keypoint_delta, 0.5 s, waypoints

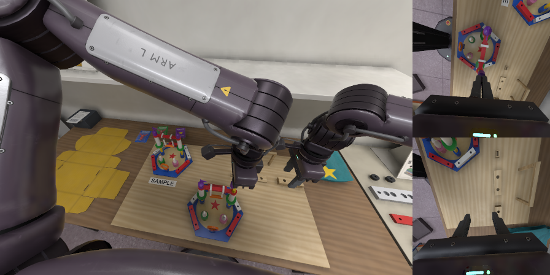R 283 431 224, 0 100 -1, 16 1 99, 50. L 89 388 188, -1 100 0, 7 0 100, 2. Base. Camera 620, 0 73 69, 100 0 0

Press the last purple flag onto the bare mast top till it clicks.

R500500500 L506503494501499496499499505
